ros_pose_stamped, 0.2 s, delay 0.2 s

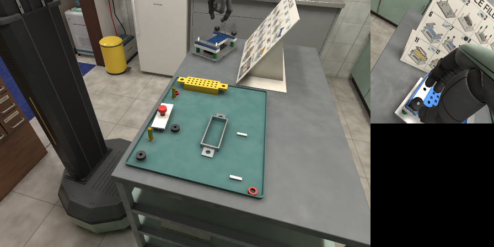R 465 534 1018, 0 0 -100, 99 -16 0, 37, tips 20 28 148, 30 84 150, 8 84 150, -13 48 79. Camera 704 -603 1370, -24 69 -68, 94 34 1
pose: {position: {x: 0.4652, y: 0.5344, z: 1.0178}, orientation: {x: 0.761, y: 0.648, z: -0.001, w: 0.000}}
gripper: {position: 0.0366}
thumb: {thumb_x: 0.0196, thumb_y: 0.0281, thumb_z: 0.1483}
index: {index_x: 0.0304, index_y: 0.0836, index_z: 0.1497}
middle: {middle_x: 0.0084, middle_y: 0.0840, middle_z: 0.1495}
ring: {ring_x: -0.0134, ring_y: 0.0481, ring_z: 0.0793}

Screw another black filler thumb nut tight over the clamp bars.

pose: {position: {x: 0.4651, y: 0.5344, z: 1.0218}, orientation: {x: 0.762, y: 0.648, z: -0.001, w: 0.000}}
gripper: {position: 0.0364}
thumb: {thumb_x: 0.0196, thumb_y: 0.0275, thumb_z: 0.1483}
index: {index_x: 0.0303, index_y: 0.0841, index_z: 0.1497}
middle: {middle_x: 0.0085, middle_y: 0.0843, middle_z: 0.1496}
ring: {ring_x: -0.0134, ring_y: 0.0482, ring_z: 0.0789}
